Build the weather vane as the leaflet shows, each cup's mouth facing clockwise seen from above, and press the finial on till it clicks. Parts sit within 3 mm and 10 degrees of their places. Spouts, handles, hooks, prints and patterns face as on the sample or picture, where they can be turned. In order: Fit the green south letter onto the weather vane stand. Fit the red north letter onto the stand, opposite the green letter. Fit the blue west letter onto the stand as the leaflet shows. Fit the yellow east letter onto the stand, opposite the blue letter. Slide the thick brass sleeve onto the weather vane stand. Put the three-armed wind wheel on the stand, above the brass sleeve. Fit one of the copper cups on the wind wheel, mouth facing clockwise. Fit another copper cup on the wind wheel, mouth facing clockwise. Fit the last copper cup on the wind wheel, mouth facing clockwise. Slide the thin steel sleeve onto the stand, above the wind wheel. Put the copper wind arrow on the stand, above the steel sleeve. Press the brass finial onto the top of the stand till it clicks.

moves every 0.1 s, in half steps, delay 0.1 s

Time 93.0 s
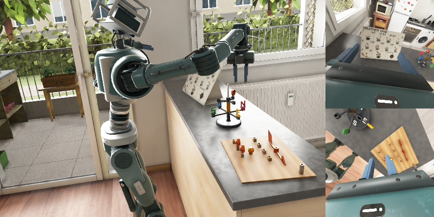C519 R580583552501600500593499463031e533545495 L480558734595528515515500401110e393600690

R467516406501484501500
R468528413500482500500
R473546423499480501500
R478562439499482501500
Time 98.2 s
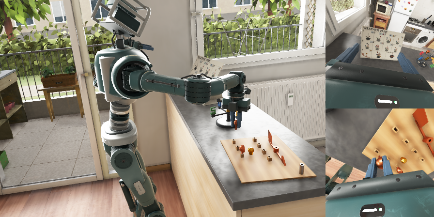C519 R571629538500600500580501440017e524565479 L480558734595528515515501401110e393600690

R504482531499538499500
R504482531500538500500
R505484530500538500500
R505484532500538500500
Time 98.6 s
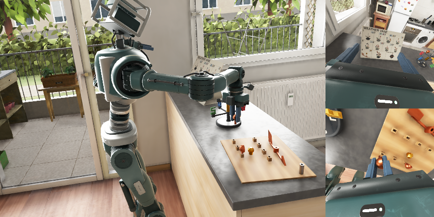C519 R572625544500600500560500420017e528564483 L480558734595528515515501401110e393600690

R505484532500538500500
R505484532501536499500
R505484532501536499500
R504484531500538500500
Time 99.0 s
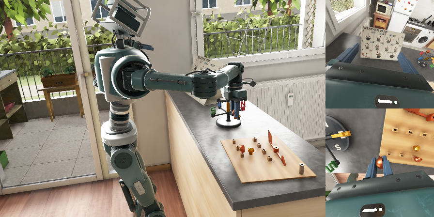C519 R573622551500600500537500407017e531563488 L480558734595528515515501401110e393600690

R504484531500538500500e517488526
R505484532500538500500
R504484534500538500500
R504486534500538500500
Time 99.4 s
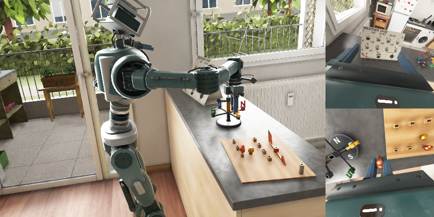C519 R574619557500600500513500401017e534561493 L480558734595528515515501401110e393600690

R505486532500538500500
R505486532500536500500
R505484532501536499500
R505484532500538497500
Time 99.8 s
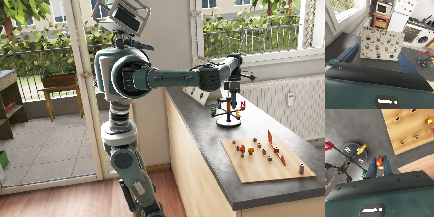C519 R575616564499600500485500401017e537560499 L480558734595528515515501401110e393600690

R505486532499538499500
R504486534500538500500
R504486534500538500500
R505486532500538500500
